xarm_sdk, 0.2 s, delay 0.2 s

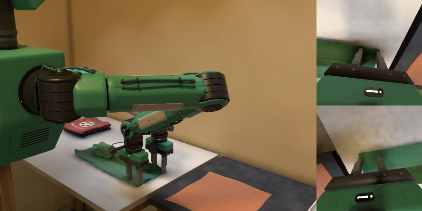R 418 -148 16, 1 0 -100, 0 100 0, 41. L 555 -150 17, 1 1 -100, 1 -100 -1, 40. Base. Camera -361 -970 631, 71 64 -28, 67 -74 1
right.set_servo_cartesian([417.8, -147.7, 16.1, 179.9, 0.5, 179.9])
right.set_gripper_position(315)
left.set_servo_cartesian([555.2, -149.9, 16.5, -179.5, -0.4, 0.3])
left.set_gripper_position(310)
base.move(0.0, 0.0, 0.0)

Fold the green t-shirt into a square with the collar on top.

right.set_servo_cartesian([417.8, -146.6, 11.2, 179.5, 0.2, 179.9])
right.set_gripper_position(216)
left.set_servo_cartesian([556.2, -147.5, 13.4, -179.5, -0.3, 0.4])
left.set_gripper_position(242)
